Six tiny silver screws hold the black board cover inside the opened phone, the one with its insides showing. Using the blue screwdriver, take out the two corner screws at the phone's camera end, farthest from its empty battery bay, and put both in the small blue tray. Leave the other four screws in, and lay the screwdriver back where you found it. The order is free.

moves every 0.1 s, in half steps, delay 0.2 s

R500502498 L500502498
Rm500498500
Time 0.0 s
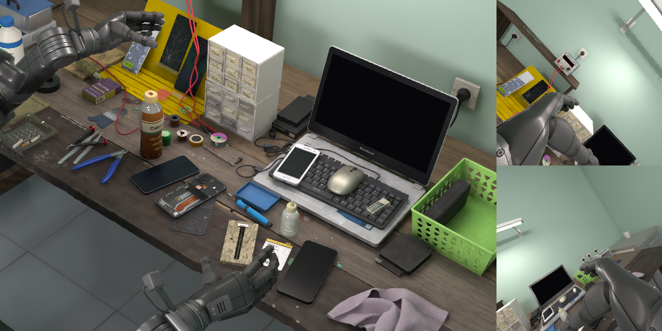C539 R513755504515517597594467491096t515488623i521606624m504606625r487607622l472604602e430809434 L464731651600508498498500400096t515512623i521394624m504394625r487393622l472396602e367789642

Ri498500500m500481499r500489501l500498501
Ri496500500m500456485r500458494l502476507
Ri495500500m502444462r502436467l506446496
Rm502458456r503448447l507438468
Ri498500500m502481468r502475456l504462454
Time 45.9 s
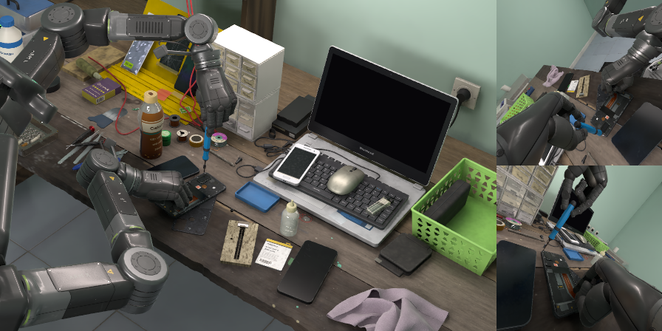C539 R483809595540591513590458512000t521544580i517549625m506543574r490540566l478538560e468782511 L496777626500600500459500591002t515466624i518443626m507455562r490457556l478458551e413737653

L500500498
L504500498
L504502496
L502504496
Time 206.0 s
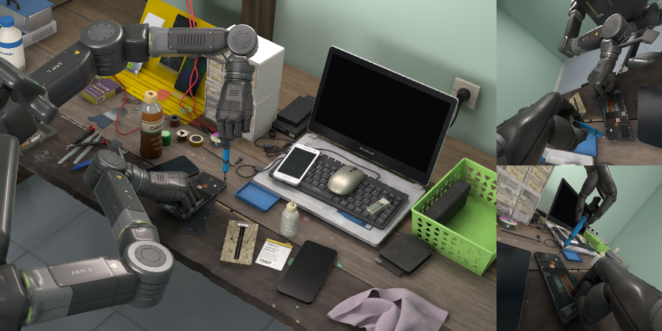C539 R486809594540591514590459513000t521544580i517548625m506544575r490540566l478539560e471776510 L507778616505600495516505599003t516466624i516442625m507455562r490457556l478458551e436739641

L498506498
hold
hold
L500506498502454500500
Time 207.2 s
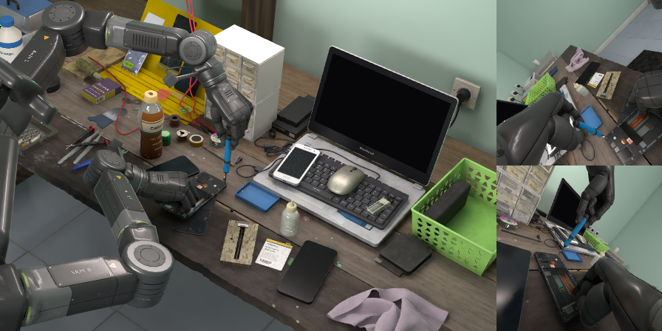C539 R486809594540591514590458512000t521544580i517548625m506544575r490540566l478539560e471776510 L508779616507600502422504562003t515466624i516442625m507455562r490457556l478458551e413735653

L500506500502418500500
L500506500502416500500
L500506500502410500500
L498506502500402500500
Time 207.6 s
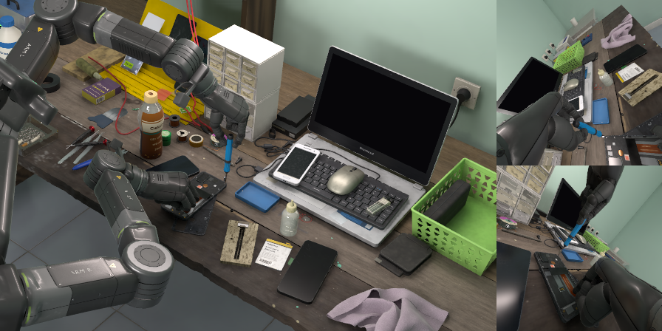C539 R486809594540591514590458513000t521544580i517548625m506544575r490540566l478539560e471776510 L509779617505600505400504508003t515466624i516442625m507455562r490457556l478458551e412726651

L498506504502392500500e571454437
L498506504502388500500e583480438
L498506502502388500500e590518450
L494506504502388502500e588528448
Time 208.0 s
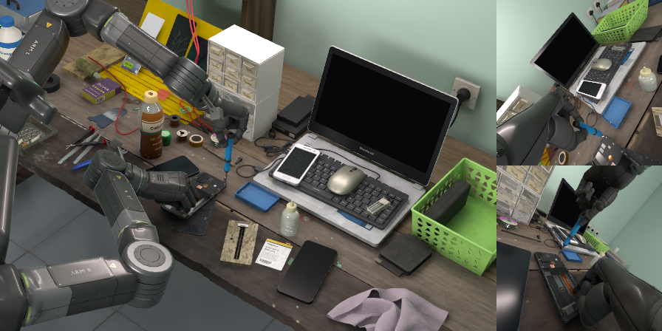C539 R486809594540591514590458513000t521544580i517548625m506544575r490540566l478539560e471776510 L509779618501600507419504441003t515466624i516442625m507455562r490457556l478458551e422716641

L492506502500392502500e582534448
L494500498502426502500e553534470
L496494496502472502500
L498494498500530500500
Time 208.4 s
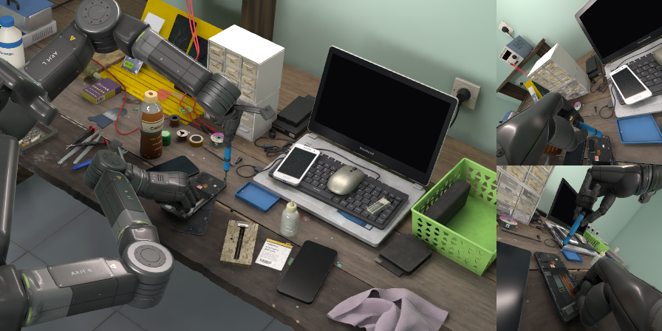C539 R486809594540591514590459513000t521544580i517548625m506544575r490540566l478539560e471776510 L508779619495600505487504401003t515466624i516442625m507455562r490457556l478458551e439720630

L500496496500580500500
L498498494500606500500e431508565
L500500492500612500500
L500502494500612500500
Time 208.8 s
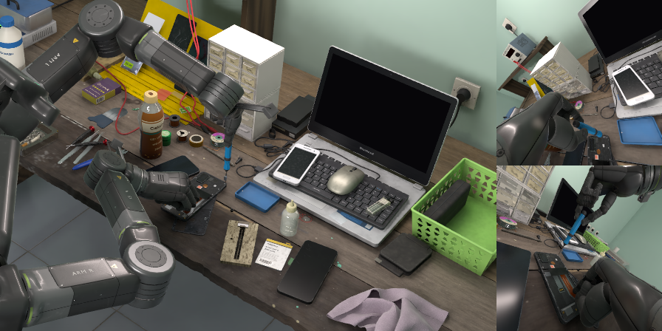C539 R486809594540591514590458513000t521544580i517548625m506544575r490540566l478539560e471776510 L508778619496600506472505404003t516466624i516442625m507455562r490457556l478458551e437721633

R500502498 L500500492500612500500
L498500492498608498500
L498498494498600498500
L498498494498594498500
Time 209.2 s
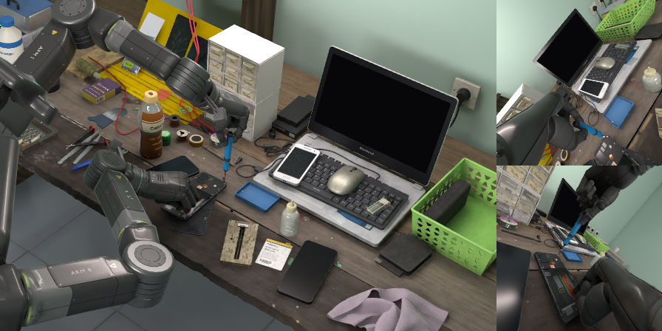C539 R486809594540591514590458513000t521544580i517548625m506544575r490540566l478539560e471776510 L509778618500600508411504455003t516466624i516442625m507455562r490457556l478458551e420727647

L498500494498588498500
L498502496498584498500e495536512
L496500498498584500500
L494500498498586500500
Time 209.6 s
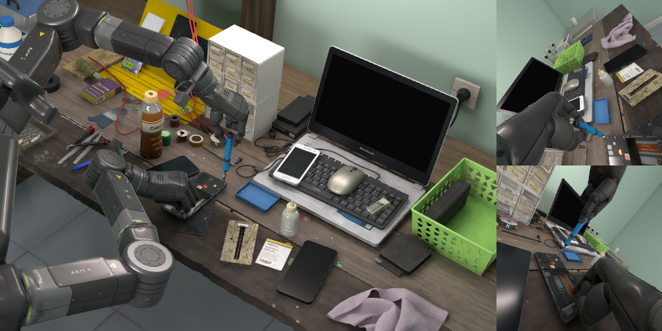C539 R486809594540591514590458513000t521544580i517548625m506544575r490540566l478539560e471776510 L508778616505600505403504523003t516466624i516442625m507455562r490457556l478458551e412733653

L496500496498588500500
L496502496500598500500
L494500498500606500500
L494500498498612500500
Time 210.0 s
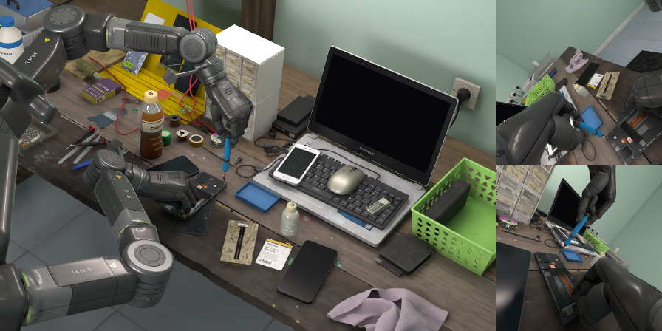C539 R486809594540591514590458513000t521544580i517548625m506544575r490540566l478539560e471776510 L508778616507600501435504575003t516466624i516442625m507455562r490457556l478458551e416738653

L494500498498604500500t500487496
L496500498500562500500
L496500498
L496500498502504502500
